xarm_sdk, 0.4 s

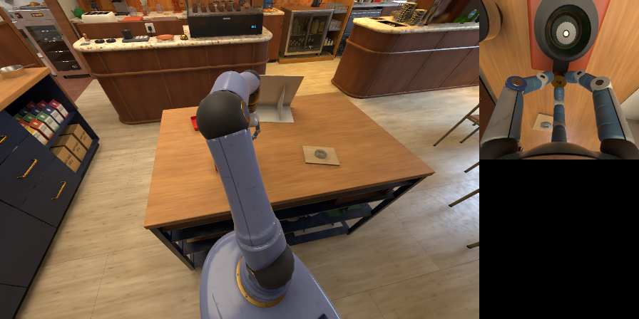R 493 -210 136, 0 0 -100, 70 -71 0, 19, tips 0 -18 146, 15 9 146, -15 8 146. Base. Head -30 48. Camera 8 111 645, 58 -34 -74, -50 -86 0
arm.set_servo_cartesian([493.1, -209.6, 135.6, -179.9, -0.2, 44.6])
arm.set_gripper_position(113)
arm.move_thumb(0.0, -17.8, 146.2)
arm.move_index(15.2, 9.3, 145.5)
arm.move_middle(-14.5, 8.4, 145.7)
base.move(0.0, 0.0, 0.0)
head.move(-30.3, 47.8)

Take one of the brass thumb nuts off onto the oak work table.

arm.set_servo_cartesian([493.8, -209.5, 136.8, -180.0, -0.1, 66.5])
arm.set_gripper_position(24)
arm.move_thumb(0.0, -5.0, 140.2)
arm.move_index(1.7, -1.1, 137.1)
arm.move_middle(-0.6, 0.0, 137.7)
base.move(0.1, 0.1, 0.0)
